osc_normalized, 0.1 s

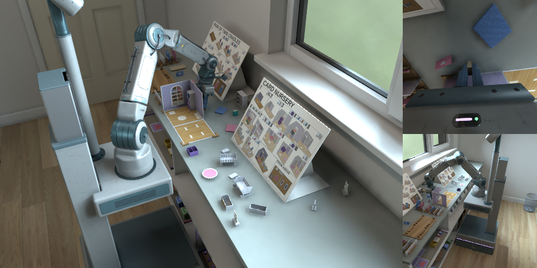R 479 290 746, -14 0 -99, -7 -100 1, 9. Base. Camera -110 -1229 1710, 29 77 -57, 92 -38 -5

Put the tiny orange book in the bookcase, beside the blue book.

[0.008, -0.024, 0.069, 0.000, 0.000, 0.000, 0.86, 0.000, 0.000, 0.000]
